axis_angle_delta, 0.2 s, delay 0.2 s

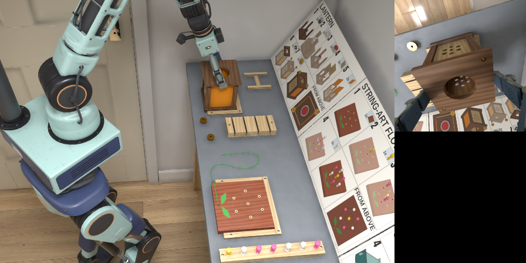R 547 -72 134, 27 -24 -93, 65 76 0, 123. Base. Camera -308 -749 1061, 49 44 -75, 69 -72 3

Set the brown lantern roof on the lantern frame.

position: 0.0 0.0 -0.8; rotation: 0.27 -0.96 0.01 0.1; gripper: 11.7
base: 0.0 0.0 0.0
